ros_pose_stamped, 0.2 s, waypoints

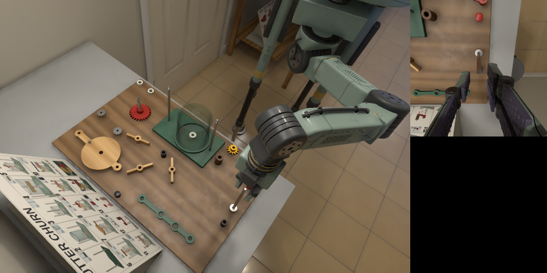R 771 -64 201, 0 0 -100, 29 96 0, 26. Base. Camera 1068 -128 807, -54 -11 -84, -36 93 11
pose: {position: {x: 0.7715, y: -0.0636, z: 0.2006}, orientation: {x: 0.147, y: 0.989, z: 0.001, w: 0.000}}
gripper: {position: 0.0256}
base: {forward: 0.0000, left: 0.0000, turn_left: 0.000}

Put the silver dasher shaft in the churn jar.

pose: {position: {x: 0.7722, y: -0.0638, z: 0.1733}, orientation: {x: 0.159, y: 0.987, z: 0.001, w: 0.000}}
